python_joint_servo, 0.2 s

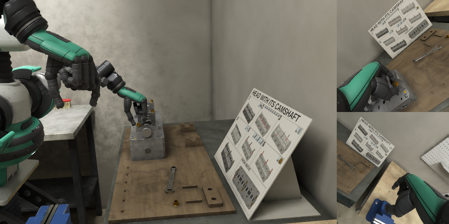R joints 110 88 -45 121 -81 107 -147, 347 -346 1215, 0 0 -100, 100 1 0, 30, tips 15 16 125, 15 78 126, 6 44 74, -10 40 66, -22 39 59. L joints 130 71 -109 138 69 -71 67, 434 176 1012, 4 -1 -100, -100 8 -4, 8, tips 15 -31 125, 15 -63 125, 6 -45 69, -10 -41 63, -21 -39 56. Torso joints 222. Base. Camera 492 -945 1341, 5 97 -26, 100 -6 -5
right.servo_j([1.913, 1.528, -0.789, 2.104, -1.415, 1.861, -2.558])
right.gripper.move(0.030)
right.move_thumb(0.015, 0.016, 0.125)
right.move_index(0.015, 0.078, 0.126)
right.move_middle(0.006, 0.044, 0.074)
right.move_ring(-0.010, 0.040, 0.066)
right.move_little(-0.022, 0.039, 0.059)
left.servo_j([2.278, 1.242, -1.906, 2.414, 1.213, -1.247, 1.167])
left.gripper.move(0.008)
left.move_thumb(0.015, -0.031, 0.125)
left.move_index(0.015, -0.063, 0.125)
left.move_middle(0.006, -0.045, 0.069)
left.move_ring(-0.010, -0.041, 0.063)
left.move_little(-0.021, -0.039, 0.056)
torso.move(0.222)
base.move(0.000, 0.000, 0.000)

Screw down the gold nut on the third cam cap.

right.servo_j([1.912, 1.529, -0.790, 2.104, -1.414, 1.859, -2.559])
right.move_little(-0.021, 0.039, 0.060)
left.servo_j([2.299, 0.973, -1.921, 2.360, 1.213, -1.607, 1.796])
left.move_middle(0.006, -0.045, 0.070)
left.move_ring(-0.010, -0.041, 0.065)
left.move_little(-0.021, -0.039, 0.058)
